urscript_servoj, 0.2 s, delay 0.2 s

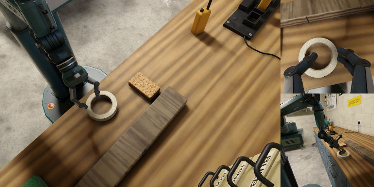R joints 96 -104 57 122 16 -43 90, 450 -130 954, 68 -10 -73, -16 -99 -1, 38, tips 0 -27 122, 10 26 123, -10 26 123. Torso joints 830. Camera 771 -270 1595, -29 37 -88, 76 65 2
servoj([1.6825, -1.8131, 1.0022, 2.1287, 0.2865, -0.7482, 1.5772])
rq_move(162)
set_thumb([0.000, -0.027, 0.122])
set_index([0.010, 0.026, 0.123])
set_middle([-0.010, 0.026, 0.123])
set_torso([0.830])

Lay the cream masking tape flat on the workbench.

servoj([1.6967, -1.7505, 1.0258, 2.1441, 0.2124, -0.7794, 1.5861])
rq_move(154)
set_thumb([0.000, -0.029, 0.122])
set_index([0.010, 0.028, 0.123])
set_middle([-0.010, 0.028, 0.123])
